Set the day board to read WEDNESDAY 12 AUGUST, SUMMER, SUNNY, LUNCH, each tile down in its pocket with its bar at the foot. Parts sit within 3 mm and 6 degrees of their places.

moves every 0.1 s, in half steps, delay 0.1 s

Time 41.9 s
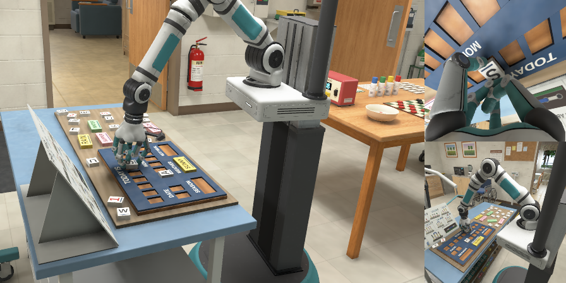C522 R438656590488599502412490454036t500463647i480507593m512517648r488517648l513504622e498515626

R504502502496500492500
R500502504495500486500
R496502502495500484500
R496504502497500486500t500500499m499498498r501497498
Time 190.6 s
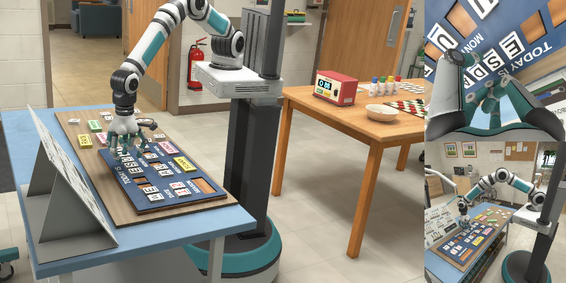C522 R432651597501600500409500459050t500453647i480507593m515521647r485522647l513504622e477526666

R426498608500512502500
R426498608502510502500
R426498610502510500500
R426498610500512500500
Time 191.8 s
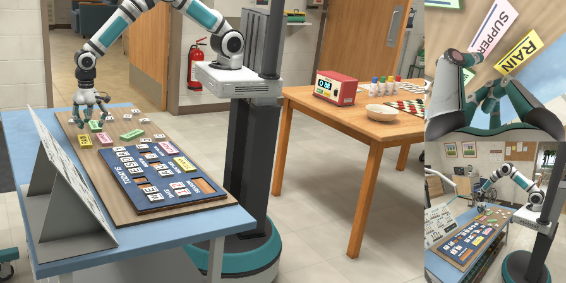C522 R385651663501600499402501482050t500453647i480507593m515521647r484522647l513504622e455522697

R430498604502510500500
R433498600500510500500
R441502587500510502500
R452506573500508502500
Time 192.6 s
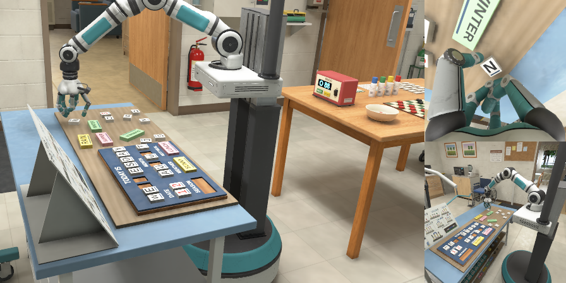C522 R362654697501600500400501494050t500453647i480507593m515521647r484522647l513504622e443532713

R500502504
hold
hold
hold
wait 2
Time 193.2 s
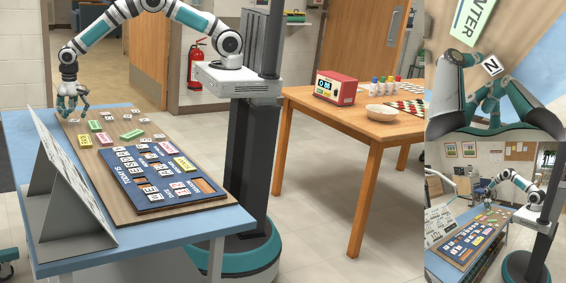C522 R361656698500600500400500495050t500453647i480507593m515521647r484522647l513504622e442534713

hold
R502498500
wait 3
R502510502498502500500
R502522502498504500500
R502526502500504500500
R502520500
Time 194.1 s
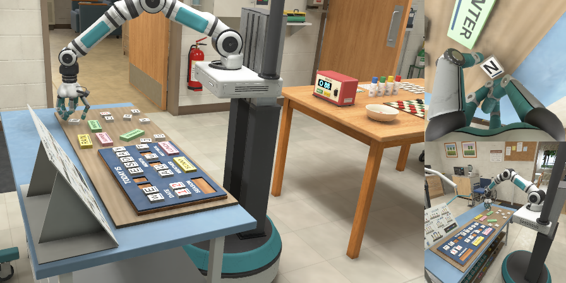C522 R361659698501600500400501497050t500453647i480507593m515521647r484522647l513504622e441536713

R502512500
hold
hold
hold
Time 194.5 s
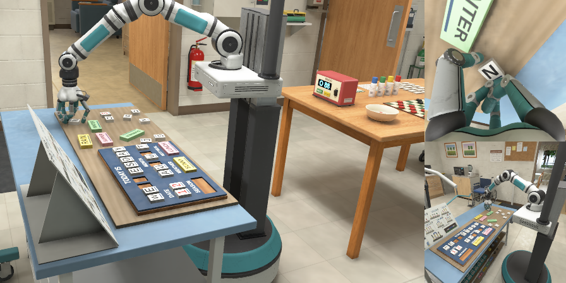C522 R361661698501600500400501497050t500453647i480507593m515521647r484522647l513504622e441537713

Rt500510500m497497500r502497500
hold
Rm498497500r502497500
Rm497496499r502497500
Rt500502500m497496499r503496500
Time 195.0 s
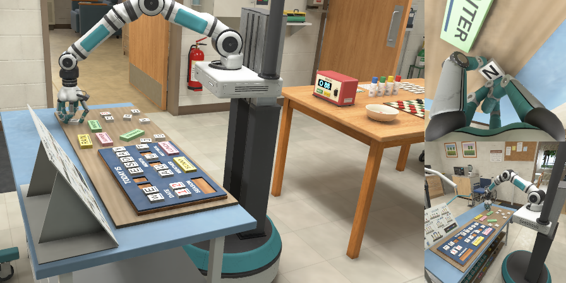C522 R361661698500600500400500497040t500462647i480507593m513519647r486519647l513504622e441537713

Rt500504499m498496500
Rt500506498m499496500r503496499
Rt500508497m499495499r503495498
Rt500510496m498493498r503494498
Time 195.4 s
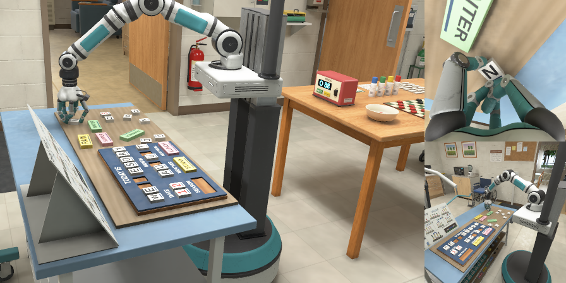C522 R361661698500600500400500497037t500463647i480507593m512517648r488517648l513504622e441537713

Rt500510496m497492496r503493497
Rt500511496m497491496r503492497
hold
hold
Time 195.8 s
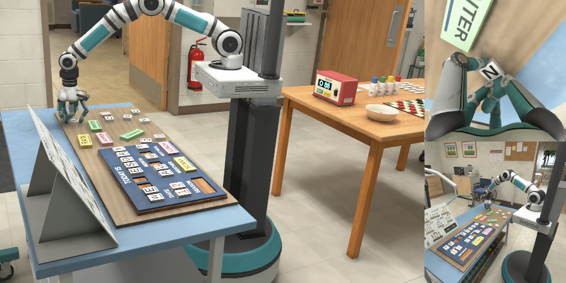C522 R361661698500600500400500497036t500464646i480507593m512517648r489517648l513504622e441537713

R502488500
R504476498500496500500
R515454483500484500500
R530442462500470500500
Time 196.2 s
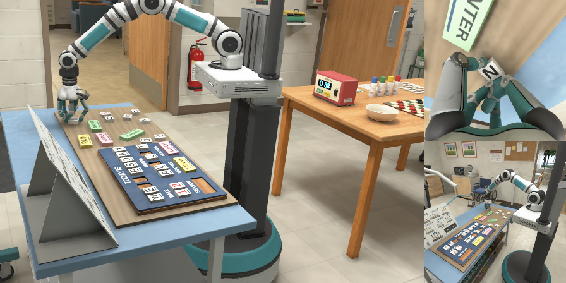C522 R361659698500600500400500496035t500464646i480507593m512517648r489517648l513504622e441535713

R549450437498450498500
R564470418498432498500
R571486408498424498500
R571494406498422498500
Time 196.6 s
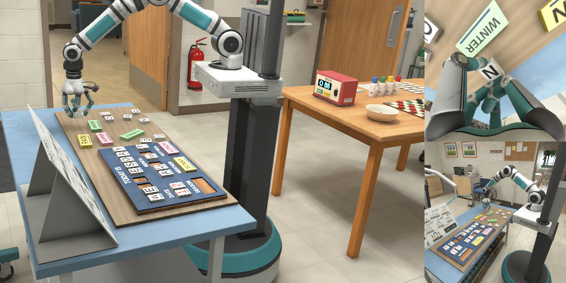C522 R370650685501600499407501462035t500464646i480507593m512517648r489517648l513504622e448525708

R571498406498422498500
R571500406498422498500
R571498406496422498500
R571498408496422496500
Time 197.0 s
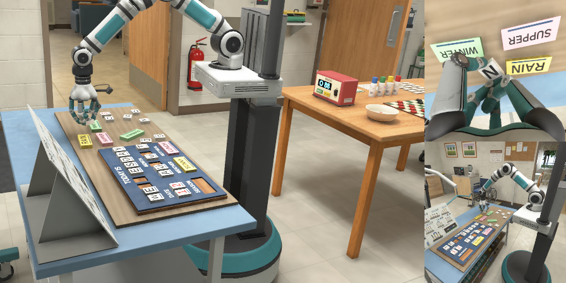C522 R385649665502600499443501418035t500464646i480507593m512517648r489517648l513504622e455521698

R571498408496422496500
R571498406494422498500
R571498408494422498500
R571496408494422498500
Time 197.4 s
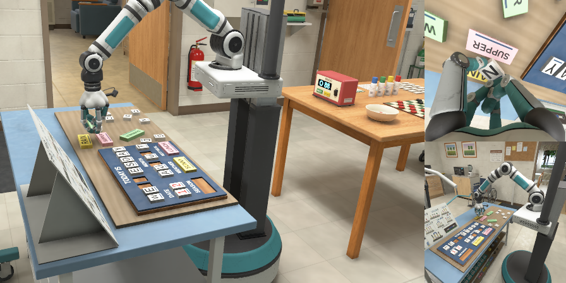C522 R402650642505600498505498400035t500464646i480507593m512517648r489517648l513504622e463519686

R571498408494422498500
R571498408492422500500
R571498408492422500500
R571496406492422500500
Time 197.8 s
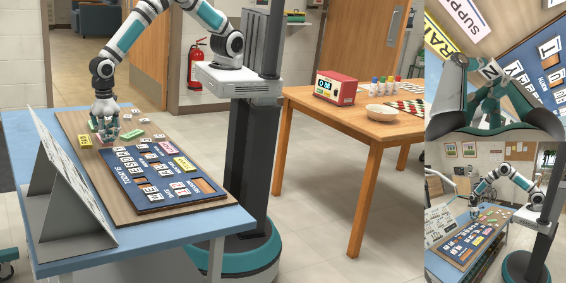C522 R416650624506600498553495415035t500464646i480507593m512517648r489517648l513504622e468520679

R571498406494422498500
R569498408492422498500
R569498408492422500500
R571498408492422500500
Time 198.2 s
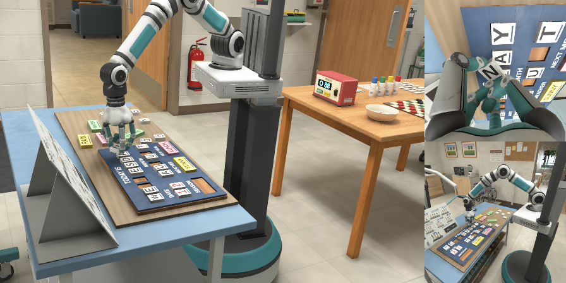C522 R431650603508600497591492459035t500464646i480507593m512517648r489517648l513504622e475524669

R569496410490424501500
R566498416490430501500
R556498427492438500500
R547498439494448500500
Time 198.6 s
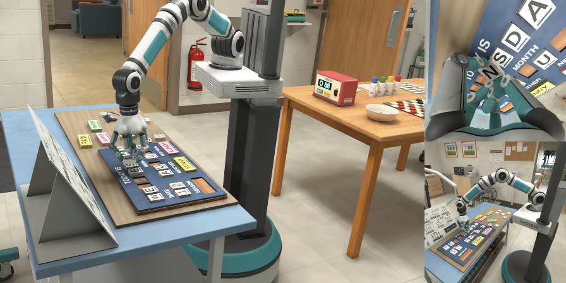C522 R445650584509600496599491513035t500464646i480507593m512517648r489517648l513504622e482530660

R536504456494462500500
R526512471496474500500
R513512485496486500500
R506508496498494500500
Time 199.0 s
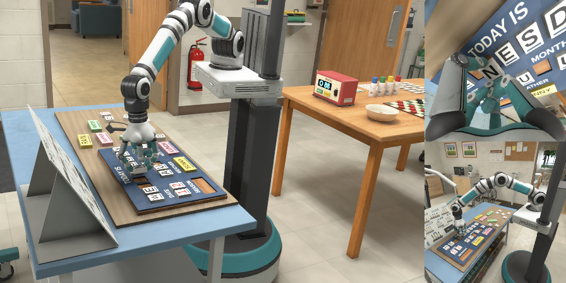C522 R453651573510599496590493543035t500464646i480507593m512517648r489517648l513504622e485536655

hold
R502500502
hold
hold
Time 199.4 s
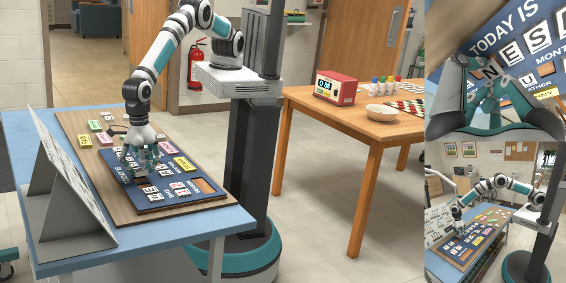C522 R454652572510599496589493545035t500464646i480507593m512517648r489517648l513504622e485537654

R500496502
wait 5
R500498504
hold
R502496504
R502496504
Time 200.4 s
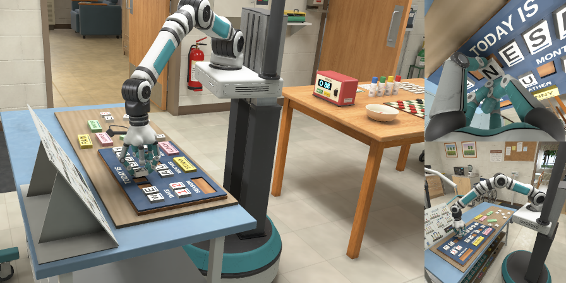C522 R454653572510599496589493545035t500464646i480507593m512517648r489517648l513504622e485537654

hold
hold
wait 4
R502508500500498496500
R502518500500498494500
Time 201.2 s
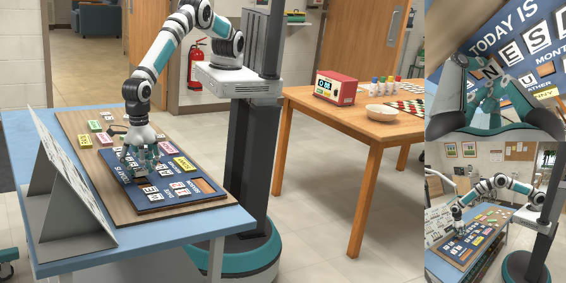C522 R454652572510599496589493545035t500464646i480507593m512517648r489517648l513504622e485537654

R500520502
R500510502
R498504502
R496502502
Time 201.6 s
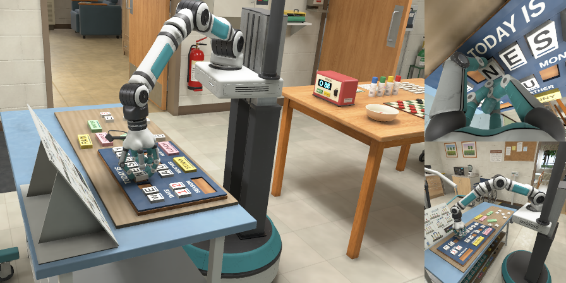C522 R454656572513599496588490546035t500464646i480507593m512517648r489517648l513504622e484540653

R498502502502500508500
R504502502507500514500
R506502502505500518500
R506502502503500516500
